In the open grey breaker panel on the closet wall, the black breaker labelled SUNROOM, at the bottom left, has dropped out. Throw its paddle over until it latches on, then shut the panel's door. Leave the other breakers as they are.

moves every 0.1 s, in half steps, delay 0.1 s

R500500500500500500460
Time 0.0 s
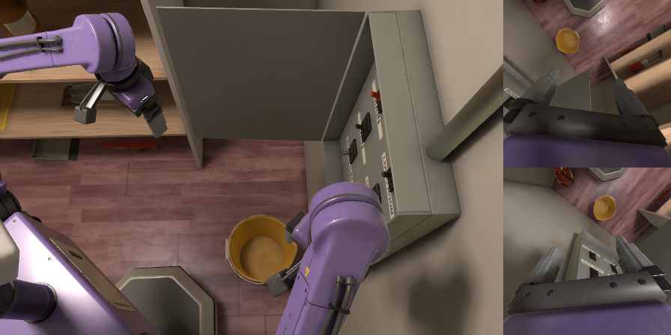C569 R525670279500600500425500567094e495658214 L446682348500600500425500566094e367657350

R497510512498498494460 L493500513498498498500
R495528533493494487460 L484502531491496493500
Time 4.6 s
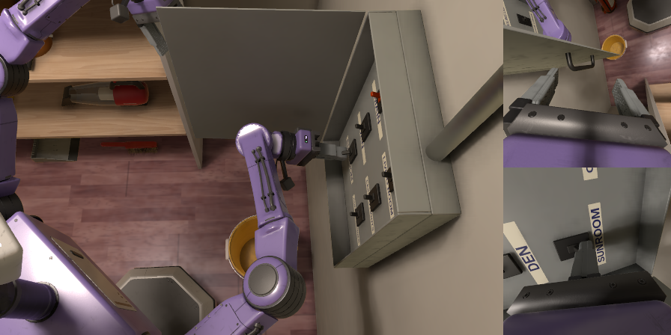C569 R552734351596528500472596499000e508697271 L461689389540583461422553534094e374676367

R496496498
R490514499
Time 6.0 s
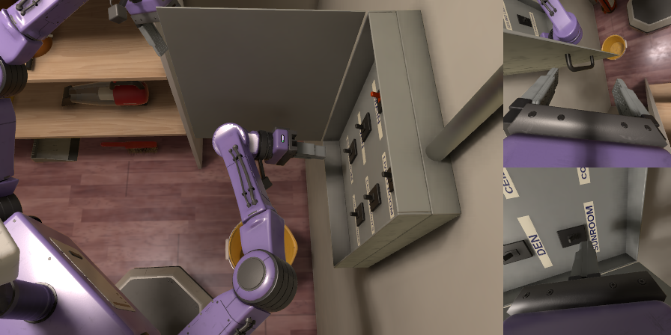C569 R540734351596527500473596500000e504693273 L460688389540583462422553534094e374676367

R453476419502506504540 L515500489498498496500
R442472398502508506540 L530502476494496494500
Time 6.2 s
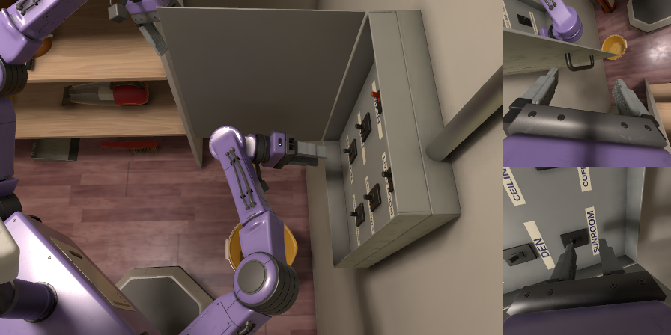C569 R538733347596527499473596500052e505691272 L460688389540583461422553534094e374676367

R435468385502510506540 L541502463489494491500
R432468379504510506514 L541502455487492489500
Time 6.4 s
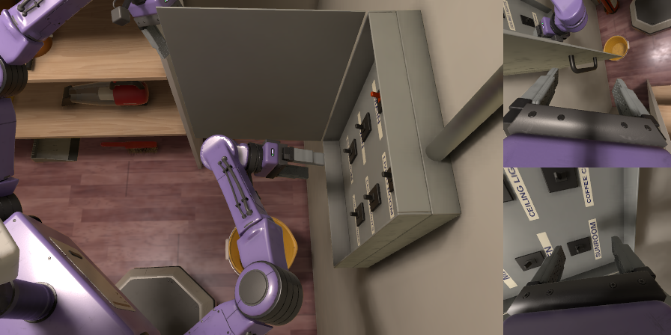C569 R533730339596528498472596501092e506686267 L463689387542582460423555532094e374676367

R432466377504510506500 L528500444487492491500e471506508
R432466375504510504500 L513500433489492493500
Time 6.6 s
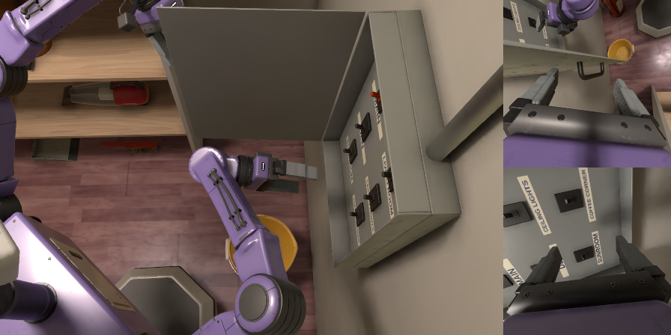C569 R527728329595530496470595503094e506681262 L466689383545579458424558528094e374677368

R430466375502512504500 L505498413490494495500
R430466373502510504500 L506498397490494495500
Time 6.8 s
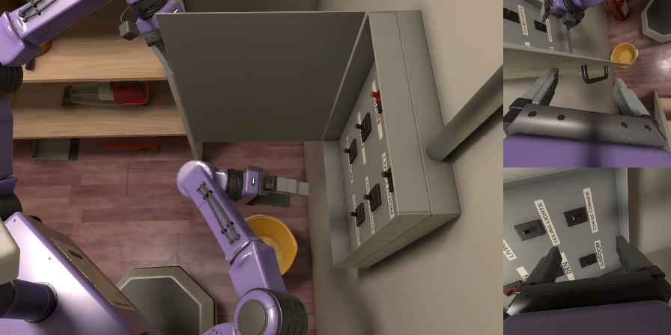C569 R522725320595531495469595505094e506676256 L467689378547577457424560525094e371677368

R432468373502510506500 L515498380488496495500
R432468375502510506500 L524500370488494495500
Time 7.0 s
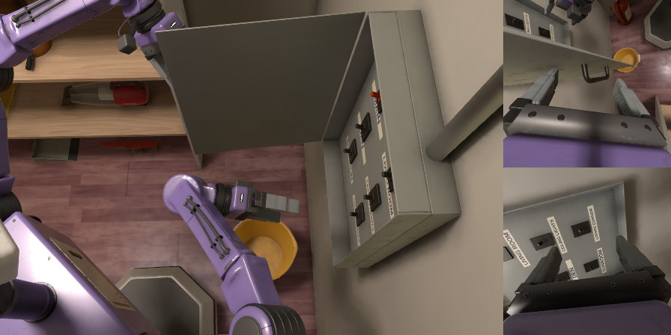C569 R518723312595532493469595506094e505671250 L468689372549576456425562523094e367676369

R436470381502510506500 L535500365486494495500e489490493
R439472388502510504500 L544502366486494495500e505486490
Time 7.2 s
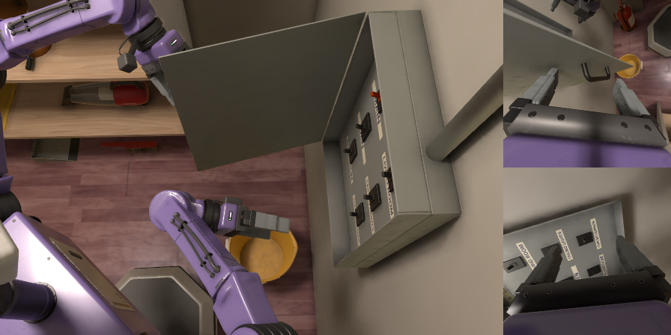C569 R511720300594534491467594508094e503667244 L470689359551573454425564518094e364675368

R448478406 L554500369486494495500e523486488
R458482427502506502500 L564500373486494495500e539480483
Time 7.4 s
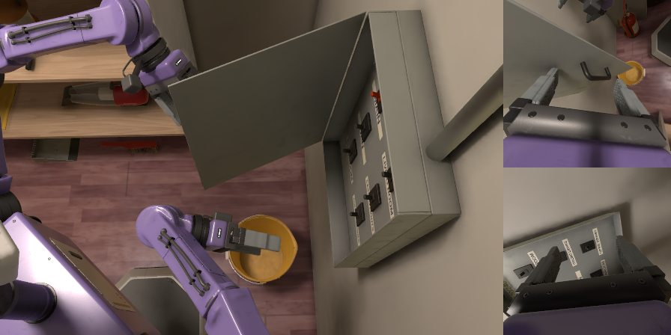C569 R506718291593535489466594510094e502664238 L473689348553570452426565514094e364674367

R474490454 L577500378486494495500e554480478
L587502383486494495500e568480473
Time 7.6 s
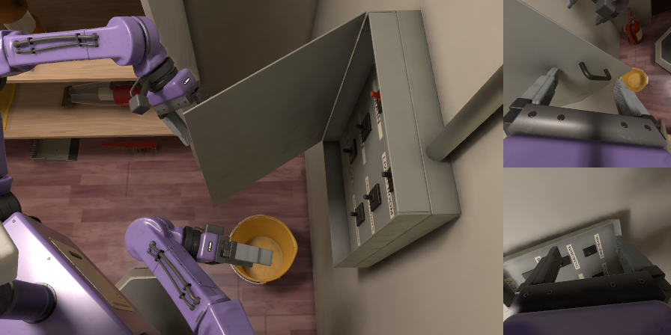C569 R502716285593535488466593510094e500661234 L479689338554568450426567511094e367673366

L598502392486494495500e582484467
L606502399486494495500e591488465
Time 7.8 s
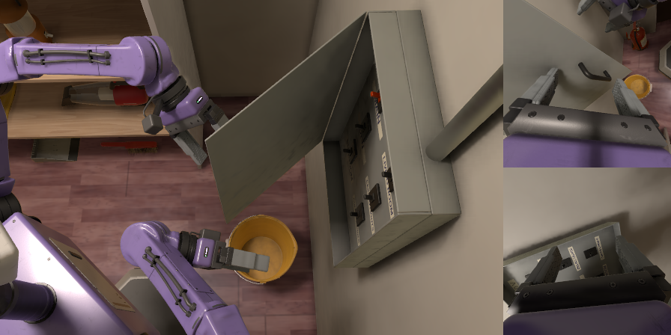C569 R501716283593535488466593511094e499661232 L485689328556565449427568507094e371671364

L611500409486492495500e599494460
L614500419486492495500
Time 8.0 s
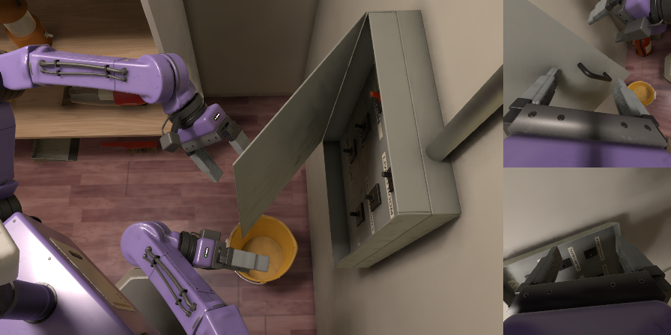C569 R502716283593535488466593511094e499660232 L492689322557563447427568504094e379670361

L609500431488492495500
L604500446488494495500
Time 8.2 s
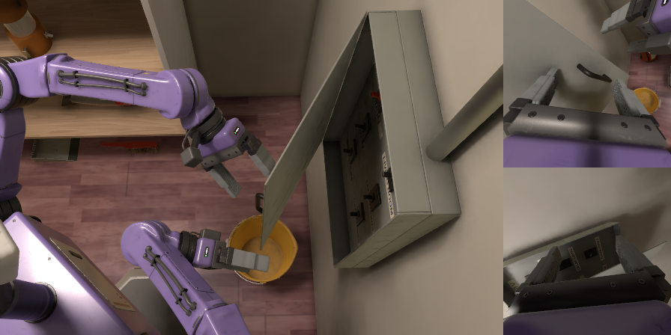C569 R502716283593535487466593511094e499660232 L503689314559560446428569499094e387669358

L593500458490494495500
L584500469490496495500
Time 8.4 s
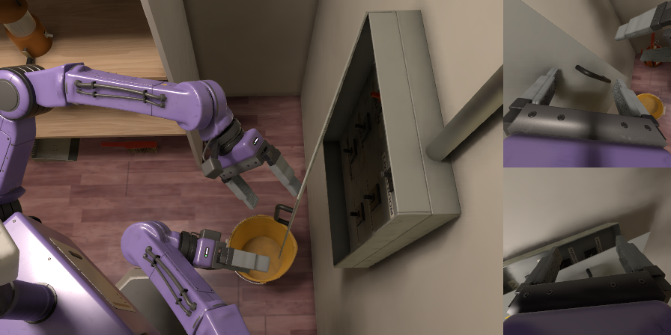C569 R502716283593536487466593511094e499660232 L511689309560558445429570495094e394670354

L574498476492496495500
L569500480494496496500
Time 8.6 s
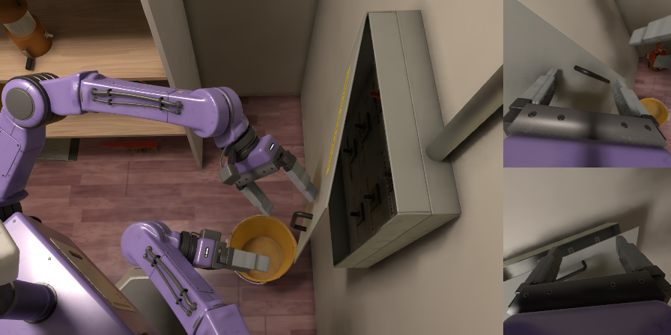C569 R502716283593536487466593511094e499660232 L518689306562556444430571493094e401672350

L561498485494496496500
L555500488
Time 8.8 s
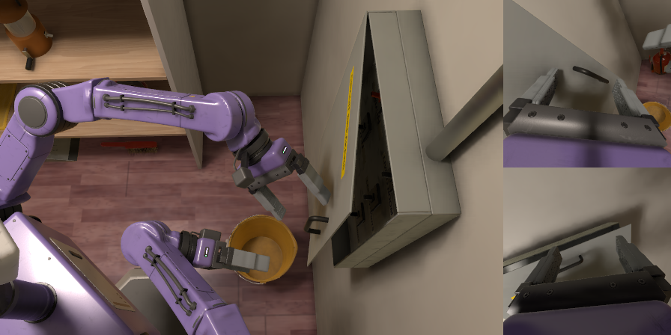C569 R502716283593535487466593511094e499660232 L523689305562554444430571491094e406674347

L547500490
L541500491
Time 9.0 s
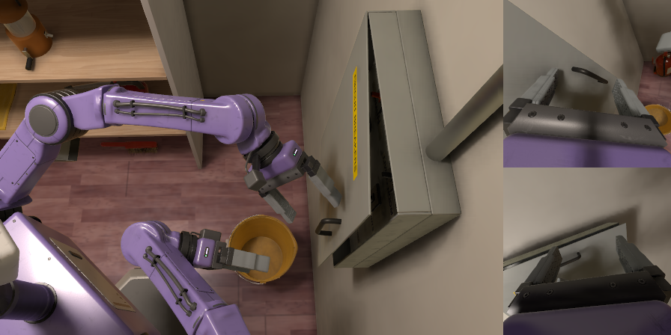C569 R502716283593536487466593511094e499660232 L528689304563553443431571489094e410676344

L538500493
L532498493
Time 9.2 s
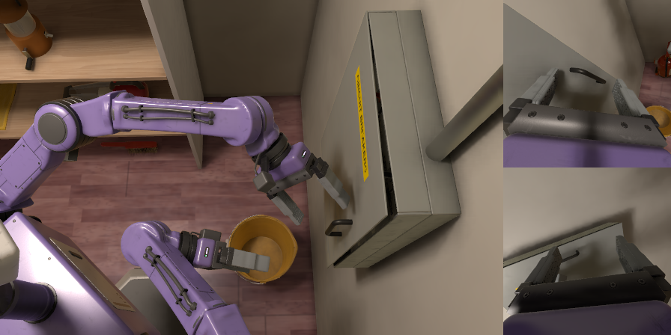C569 R502716283593536487466593511094e499660232 L531689303563553443431571489094e414678341

L522500496
hold
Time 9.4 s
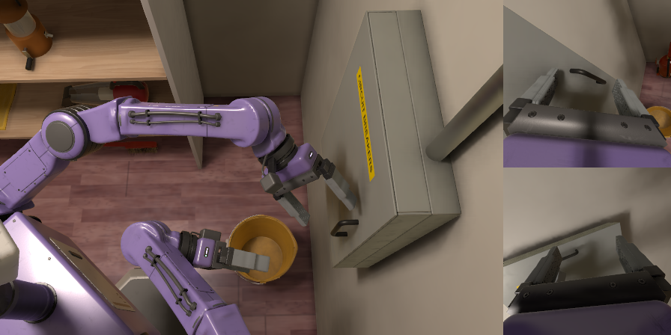C569 R502716283593536487466593511094e499660232 L534689303563553443431571489094e417679338

hold
hold
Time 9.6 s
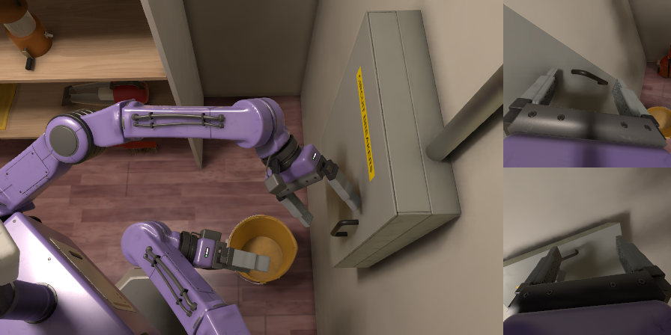C569 R502716283593536487466593511094e499660232 L535689302563553443431571489094e418680336

hold
L500498500
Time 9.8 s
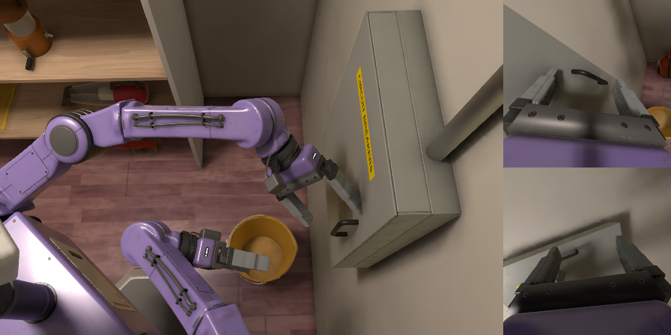C569 R502716283593535487466593511094e499660232 L535689303564553443431571489094e418680336

hold
hold
hold
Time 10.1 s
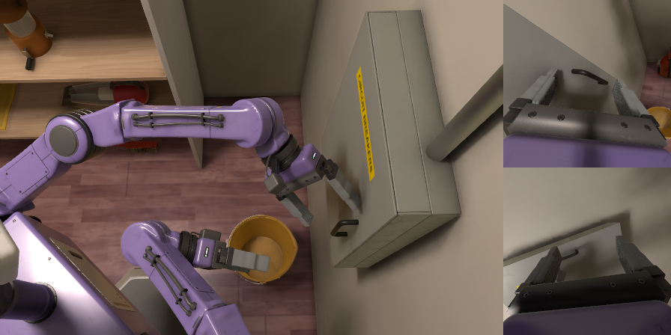C569 R502716283593536487466593511094e499660232 L535689303564553443431572489094e418680336

L482496503
L462492507
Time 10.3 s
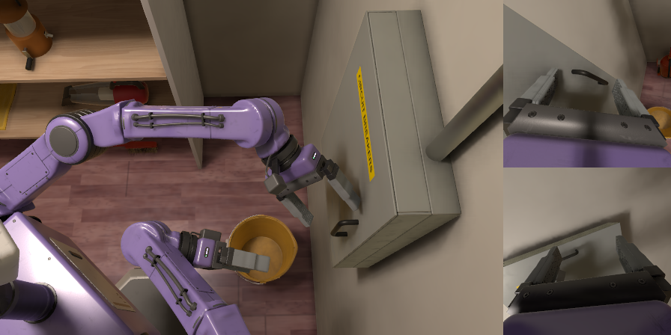C569 R502716283593536487466593511094e499660232 L535689303564553443431571489094e418680336

L437488513e435464561
R498498500 L419484516e421462566
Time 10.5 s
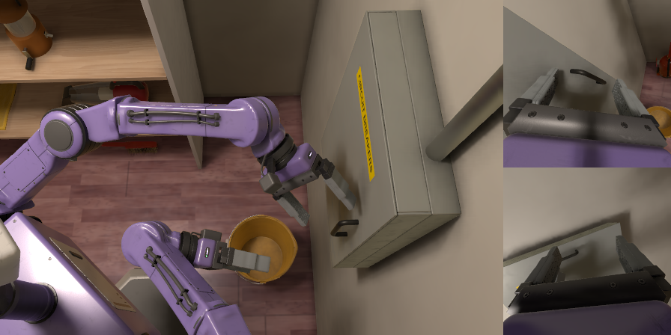C569 R502716283593536487466593511094e499660232 L532689303564553444431572489094e416679338

L409482517
L409482517
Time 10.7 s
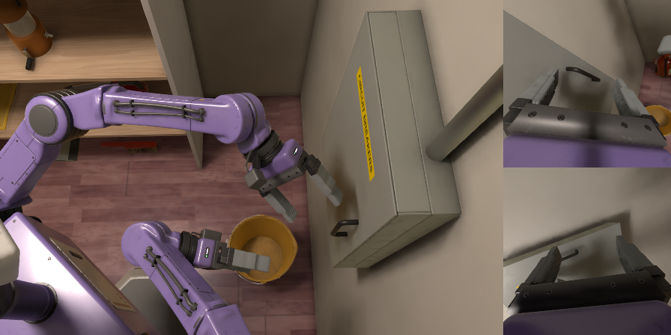C569 R502716283593536487466593511094e499660232 L525687304564552444431572489094e410676344

L423484512
L441488509
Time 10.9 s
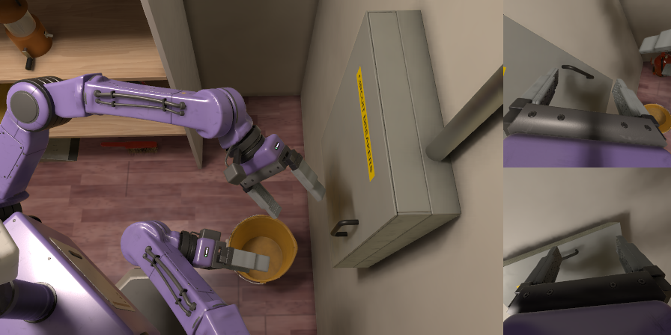C569 R502716283593536487466593511094e499660232 L518686306564552444431572489094e403672349

L464494505
hold
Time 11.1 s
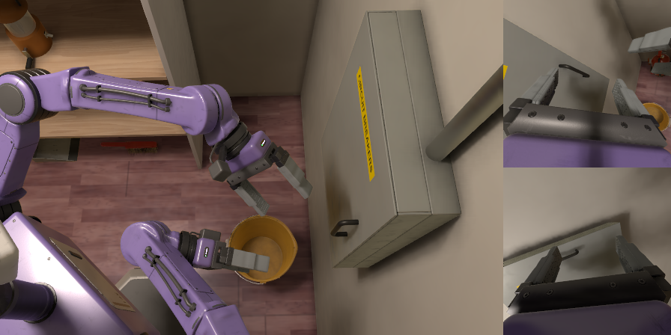C569 R502716283593536487466593511094e499660232 L513685307564552444431572489094e397670352

hold
hold
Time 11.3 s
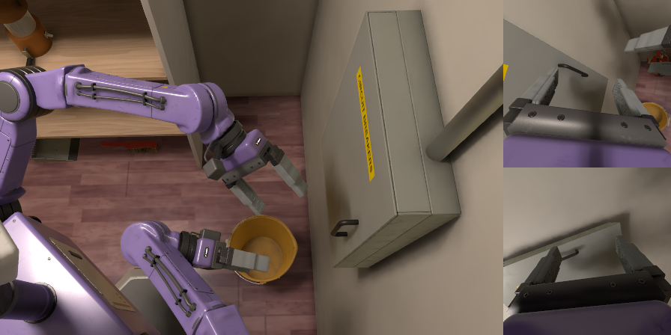C569 R502716283593536487466593511094e499660232 L512685307564552444431572489094e395670352

L500500500
hold
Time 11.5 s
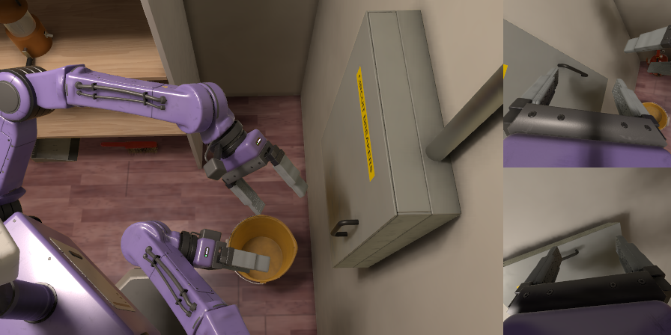C569 R502716283593536487466593511094e499660232 L512685307564553444431572489094e395670353

hold
hold
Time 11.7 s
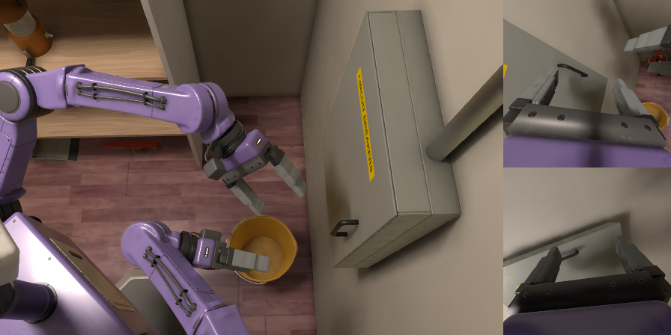C569 R502716283593536487466593511094e499660232 L512685307564553443431572489094e395670352

hold
hold
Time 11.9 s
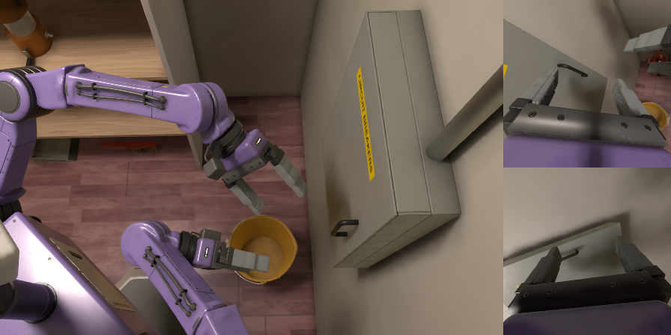C569 R502716283593535487466593511094e499660232 L512685307564553443431572489094e395670353

hold
hold
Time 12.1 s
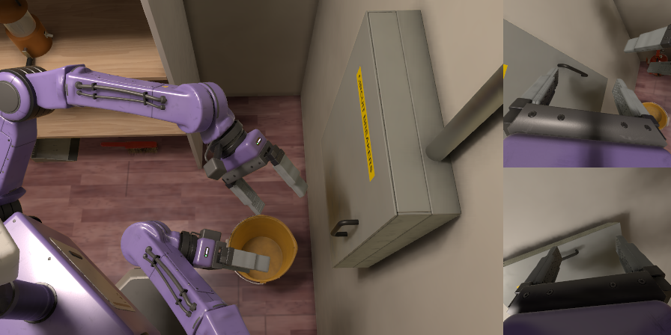C569 R502716283593536487466593511094e499660232 L512685307564553443431572489094e395670353

done
